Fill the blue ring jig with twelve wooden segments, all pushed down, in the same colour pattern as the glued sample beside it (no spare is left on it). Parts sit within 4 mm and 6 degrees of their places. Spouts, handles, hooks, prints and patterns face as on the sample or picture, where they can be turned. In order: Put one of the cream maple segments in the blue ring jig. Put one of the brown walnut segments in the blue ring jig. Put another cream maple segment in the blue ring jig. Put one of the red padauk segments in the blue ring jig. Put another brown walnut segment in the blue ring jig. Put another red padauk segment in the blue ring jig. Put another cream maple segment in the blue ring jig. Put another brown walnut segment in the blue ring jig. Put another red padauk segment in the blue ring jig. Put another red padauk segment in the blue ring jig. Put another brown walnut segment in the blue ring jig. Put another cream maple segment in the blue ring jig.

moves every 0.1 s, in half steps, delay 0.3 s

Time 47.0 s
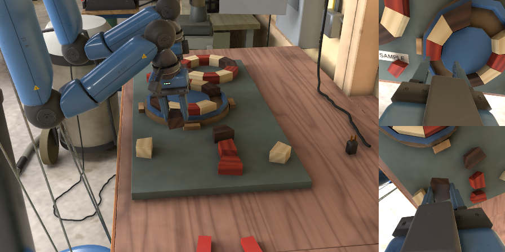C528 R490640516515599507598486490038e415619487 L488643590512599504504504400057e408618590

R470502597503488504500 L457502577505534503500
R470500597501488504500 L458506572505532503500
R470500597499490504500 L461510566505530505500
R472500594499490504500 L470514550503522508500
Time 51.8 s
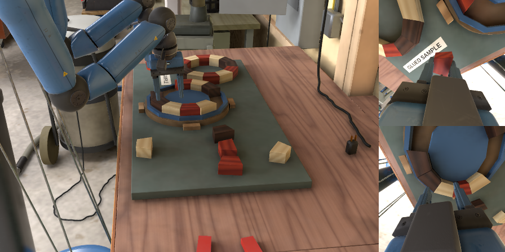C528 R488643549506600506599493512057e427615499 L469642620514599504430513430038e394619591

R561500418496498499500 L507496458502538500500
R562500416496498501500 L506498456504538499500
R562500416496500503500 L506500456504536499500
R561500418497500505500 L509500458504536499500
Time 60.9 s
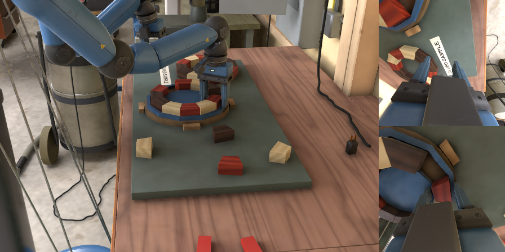C528 R518652562500600500592500460057e452599516 L470637626518598509411513544057e396619592

R533472445500504500500 L548500404500520500500
R538486438 L550500402500520500500
R541496436500502500500 L549500400500520500500
R539500436500504500500 L548500402498520500500
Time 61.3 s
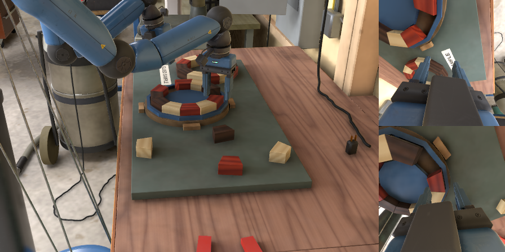C528 R521644557500600500591500459057e454599515 L478637611518598508416511553057e398619592

R539500434 L548500402498520502500
R539500434500502500500 L548500402498520502500
R539500436500504500500 L548500402499520504500
R539500436 L548498404497520507500
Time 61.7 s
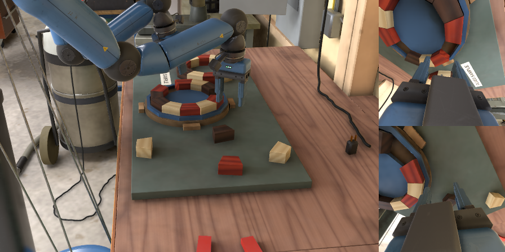C528 R530643543500600500590500457057e458598509 L488637589519598506425511565057e406618590

R539498434498502500500 L548498404497520509500
R539500434498504500500 L548500404499520508500
R539500436 L548500404500518512500
R539498436500502498500 L548498404500518514500
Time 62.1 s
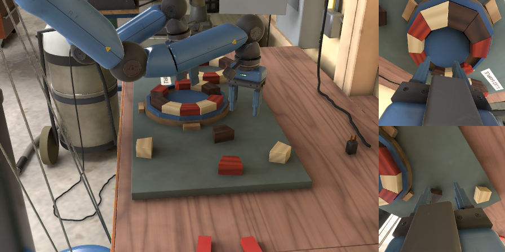C528 R538643528500600500589500455057e463596504 L499637568515599503435508576057e419615585

R539500436500504500500 L548498404500520512500
R539500436500504500500 L546500404499520508500
R537504436 L545510409499520506500
R536508441500502498500 L542524415497518505500
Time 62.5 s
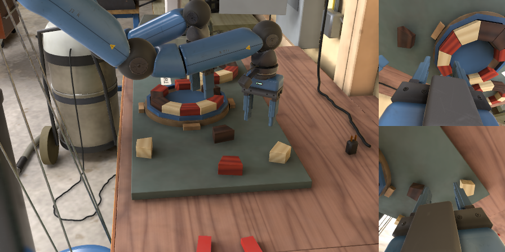C528 R548643512500600500588500452057e470591497 L511638544505600502448501586057e438605572

R530510452 L533534433496514503500
R520512466500502500500 L521536458498512500500
R511510480500502500500 L513528479498508500500
R506504489 L507516493
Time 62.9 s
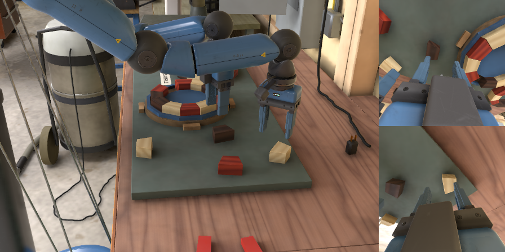C528 R556645501500600500587500451057e475586492 L519641527501600501459499591057e447596563

L502508500498502498500
hold
hold
hold
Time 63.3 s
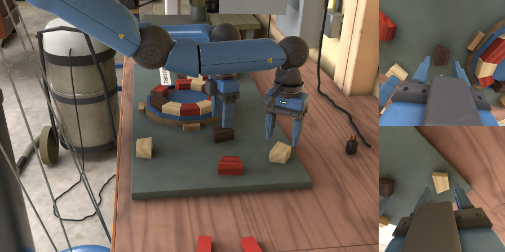C528 R558647496500600500587500450057e479582490 L521646522500600500463499593057e451591560

R500500500
L500508500
L500524500
L498536502
L498538502
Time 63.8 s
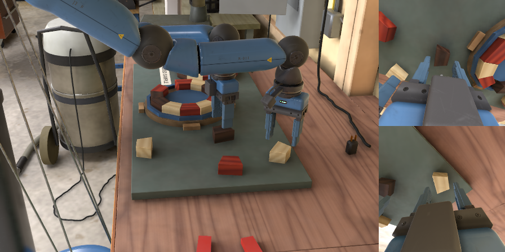C528 R558647496500600500587500450057e479582490 L521647522500600500464500593057e451592560

L500532500
L500520500
L500510500
hold
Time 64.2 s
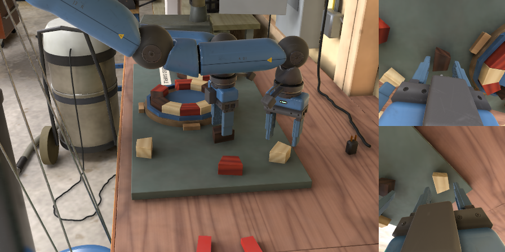C528 R558647496500600500587500450057e479582490 L521654522500600500464500593057e451592560

hold
hold
L498500500500500500460
L498500500500500500460
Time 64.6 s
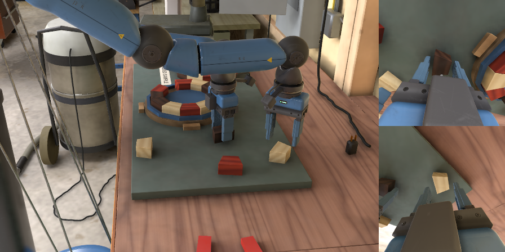C528 R558647496500600500587500450057e479582490 L522657522500600500464500593057e451592560

L500500500500500500460
L500500500500500500460
L500500500500500500461
hold
L500486500500498500500
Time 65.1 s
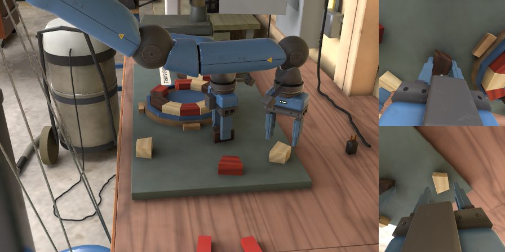C528 R558647496500600500587500450057e479582490 L521657522500600500464500593039e451592560

L500462500500496500500
L499444504500488500500
L498442511500474500500
L500450520500466502500
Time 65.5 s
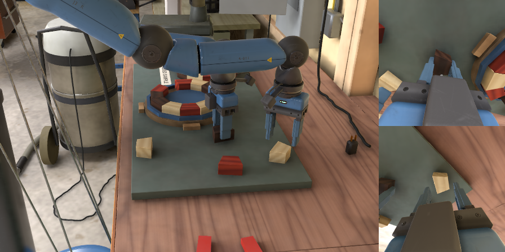C528 R558647496500600500587500450057e479582490 L522655522500600500463500593038e451592560

L502458532500464502500
L502470544500464500500
L501486553500466500500
L502494555500466500500
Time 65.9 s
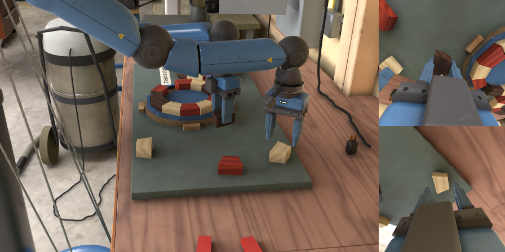C528 R558646496500600500587500450057e479582490 L522643526500600500445500584038e451593562

L502496557500464500500
L502500557502464502500
L502500557502464502500
L502500555500466500500
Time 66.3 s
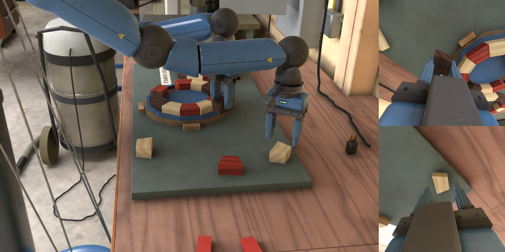C528 R558647496500600500587500450057e479582490 L522640535500600499427501569038e449596567

L502500555500466500500
L502500557500464500500
L502498557500464500500
L502500557500466500500
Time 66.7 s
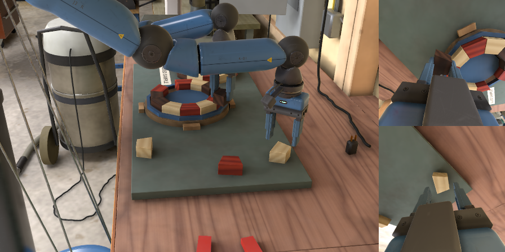C528 R558647496500600500587500450057e479582490 L523640548500600500411500546038e448598572

L502500557500466500500
L502502555502466500500
L501502551502466500500
L501502542500472500500
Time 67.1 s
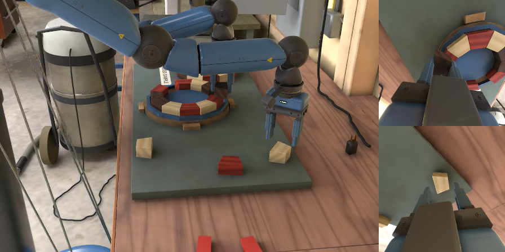C528 R558647496500600500587500450057e479582490 L523640560500600500402500521038e447600578

L500502533500480500500
L500502522500486500500
L500502512500492500500
hold
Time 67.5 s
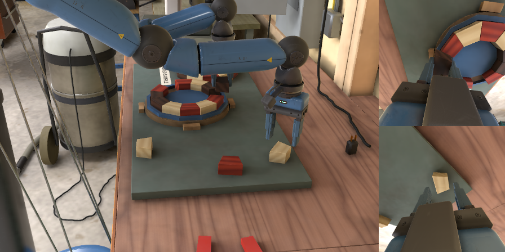C528 R558647496500600500587500450057e479582490 L524640572500600500400500496038e447601583

L500502500
L500504500
hold
hold
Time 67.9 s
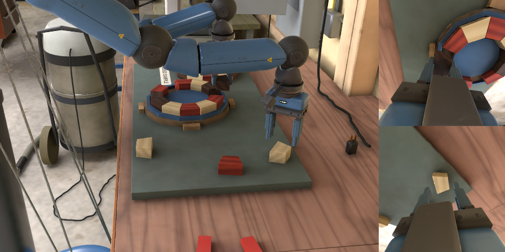C528 R558647496500600500587500450057e479582490 L524641575500600500401500489038e447602584

hold
R498516500 L494514499
R498532500 L486528499
R500538502 L479530498
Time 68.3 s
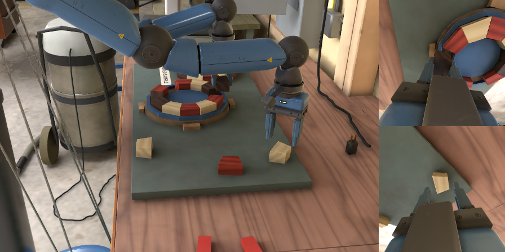C528 R558647496500600500587500450057e479582490 L524642575500600500401500489038e446602584

R500534502 L475526498
R498526500 L484526499
R500516500 L496528499
L500530500
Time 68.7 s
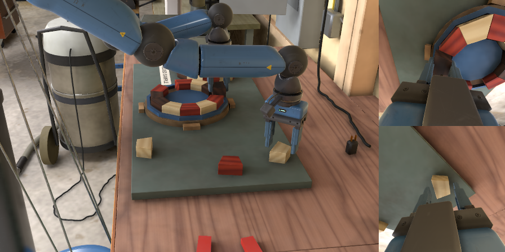C528 R558653497500600500587500450057e480581490 L521647574500600500401500489038e443604584

L500530500
L498514500
R500502500 L498506500
L498504500
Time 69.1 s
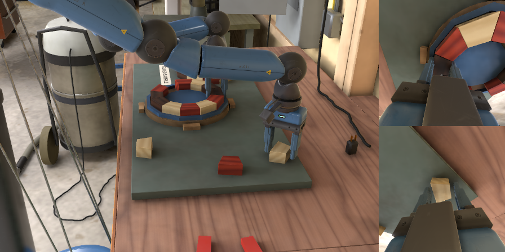C528 R558656497500600500587500450057e481579490 L520652574500600500401500489038e441605585

hold
hold
R500498500
hold
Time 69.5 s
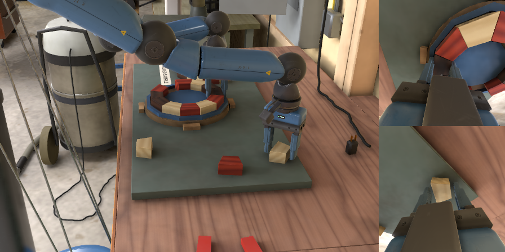C528 R558657497500600500587500450057e480580490 L520652574500600500401500489038e441605584

hold
hold
hold
hold
R500500502
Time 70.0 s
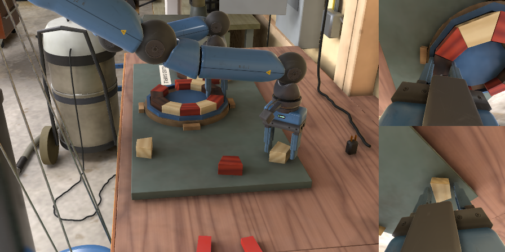C528 R558656496500600500587500450057e481579490 L520652574500600500401500489038e441605584

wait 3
R500500500500500500460 L498504500500500500519
R500500500500500500460
R500500500500500500460
R500500500500500500460
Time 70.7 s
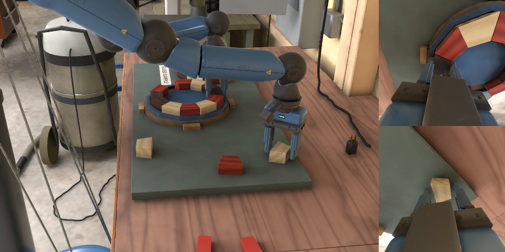C528 R558656497500600500587500450057e481579490 L520652574500600500401500489038e441605584

R500500500500500500461
hold
hold
hold
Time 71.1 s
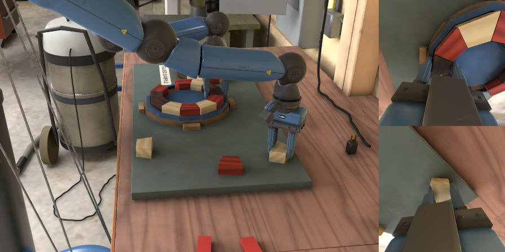C528 R558656497500600500587500450038e481579490 L519653574500600500401500489055e441606585

R498484500 L498486500
R498458500500502500500 L498460502
R492436510500504500500 L497438515502498498500
R477424529500506500500 L488430537501498496500
R458438550500508500500 L478444561501498492500
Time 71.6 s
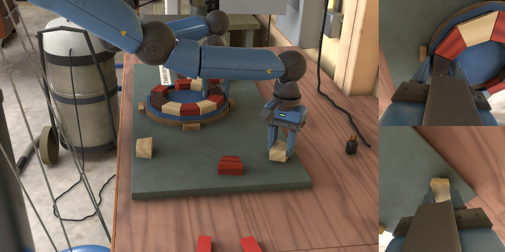C528 R558654497500600500587500450038e480580490 L519650574500600500401500489057e441606585

R443466569500510502500 L470472581502498489500
R435488581500510502500 L467492591503500491500
R433498583500510500500 L468498595503500493500
R435502581500510500500 L468500595503498495500
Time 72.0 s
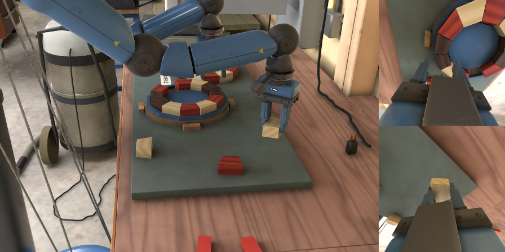C528 R550640506500600500583500445038e472590494 L515637586506600501401506488057e437608589

R437502578500508502500 L469502591504498497500
R437500578500508502500 L469500591504498499500
R435500579500510500500 L467500591504498499500
R435500581500510500500 L468500593504498499500
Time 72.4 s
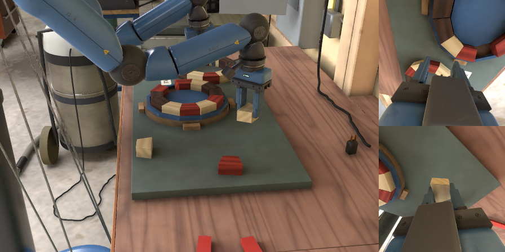C528 R538640522501600500580499440038e463597499 L509637605510599502401510487057e431611594

R435500581500508502500 L468500593
R435500581500508502500 L468500593502498502500
R437500580500510500500 L468500593
R437500578500510500500 L469498589
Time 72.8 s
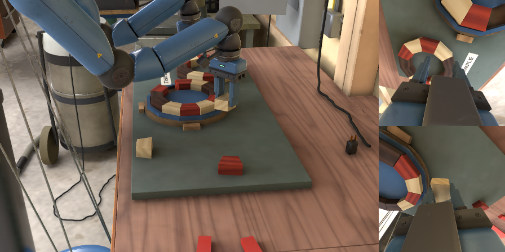C528 R523640540500600500575499434038e454602506 L502637625511599505402511486057e427612600

R435500579502510502500 L470498584501498504500
R437498580502510502500 L474500574
R437498580500508500500 L481500554500500502500
R435498581500508500500 L488500535500500502500
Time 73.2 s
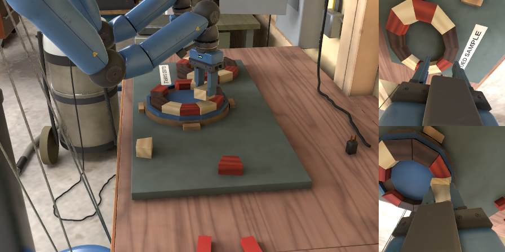C528 R509640558500600499570499429038e448604512 L495637646510599505402510485057e425612607

R437498578500510500500 L495498517
R438500576502510500500 L499498506
R440502572502508500500
R450502562500506502500
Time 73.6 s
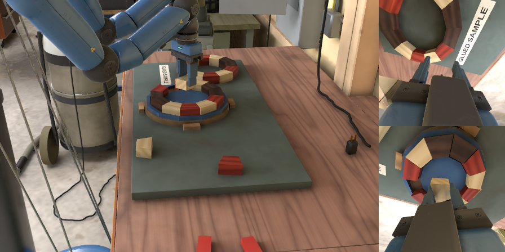C528 R495640576500600500565500424038e442603520 L492637656508600505402508485057e426610612

R462502547500504502500
R475504531502504500500
R488502514
R495502505
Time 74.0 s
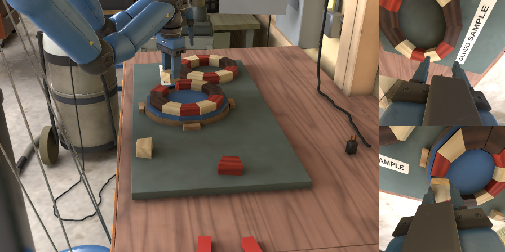C528 R482640592500600500560500420038e437601528 L492637657508600505402508485057e426610613

R500504500
R500504500
hold
L498500500
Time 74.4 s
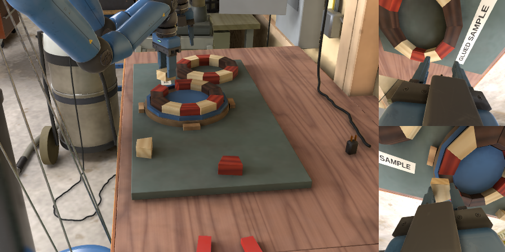C528 R480641594500600500559500419038e437601529 L492637657508600505402508485057e426610613

hold
hold
R501514496
R504526489
R509528484
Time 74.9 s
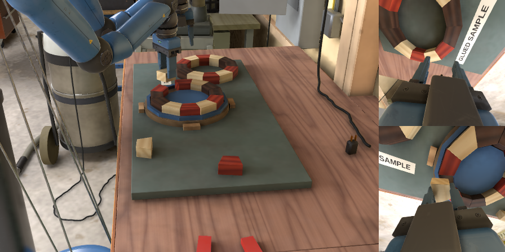C528 R480642594500600500559500420038e437601529 L491637657508600505402508485057e426610612

R513526481
R508528486
R501530496
R500530500
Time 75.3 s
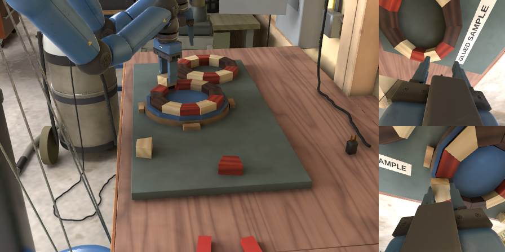C528 R482647591500600500559500419038e436602526 L491637657508600505402508485057e426610612

R500528500
R500514498
R500506498
R500504498
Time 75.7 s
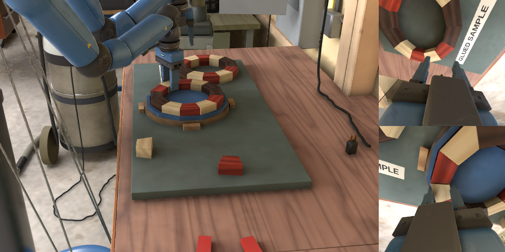C528 R483652591500600501559500420039e436603526 L491637657508600505402508485057e426610613

hold
hold
hold
R500504498498500500519
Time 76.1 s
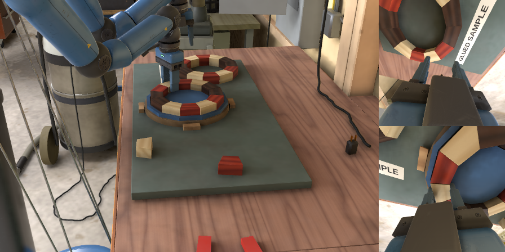C528 R483652591500600501559500420038e436603526 L491638657508600505402508485057e426610612

hold
hold
hold
R500502500
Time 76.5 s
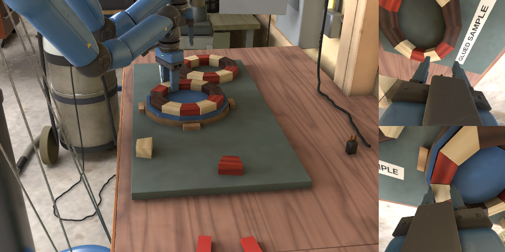C528 R483652591500600500559500420038e436603526 L491637657508600505402508485057e426610613

hold
R498494500
R498470500
R499446494502500498500
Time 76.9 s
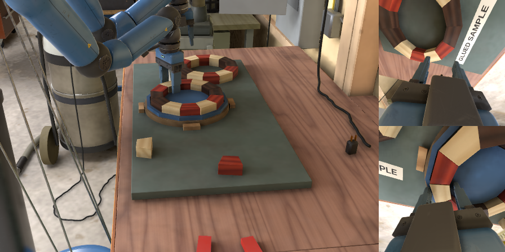C528 R483652590500600500559500420057e436603526 L491637657508600505402508485057e426610612

R501436473503502495500
R501438447503502495500
R499460423505502493500
R500484409508502488500
